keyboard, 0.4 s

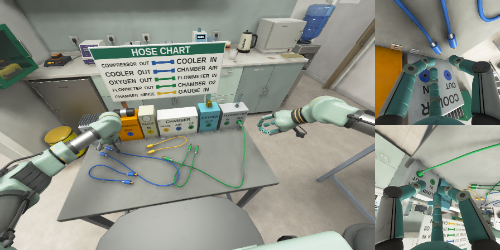R 356 458 450, -37 81 46, -87 -12 -48, 18, tips 0 -34 146, 8 4 147, -7 4 147. L -436 573 446, -52 82 24, -31 8 -95, 26, tips 0 34 147, 15 -5 150, -5 -13 148. Base. Camera 1484, 0 70 71, 100 0 0

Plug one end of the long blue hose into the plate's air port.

R> x1 L> x10 index -9 1 -2 middle -2 7 -1
